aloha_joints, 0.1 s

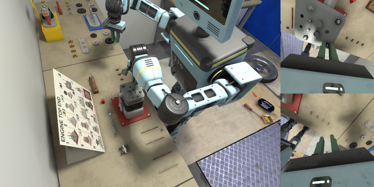R joints 118 66 -78 116 -76 107 8, 397 -328 282, 0 1 -100, 71 -71 -1, 21. L joints 113 9 -85 102 -84 94 -78, 384 -35 210, 0 -1 -100, 16 -99 1, 12. Torso joints 469. Base. Camera 653 502 920, -30 -51 -81, -91 40 8
[1.971, 0.151, -1.480, 1.772, -1.468, 1.649, -1.353, 0.11, 2.060, 1.151, -1.356, 2.030, -1.328, 1.867, 0.140, 0.19, 0.469, 0.000, 0.000, 0.000]

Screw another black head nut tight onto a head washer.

[1.952, 0.147, -1.461, 1.767, -1.480, 1.670, -1.870, 0.00, 2.060, 1.151, -1.356, 2.030, -1.328, 1.867, 0.140, 0.19, 0.469, 0.000, 0.000, 0.000]
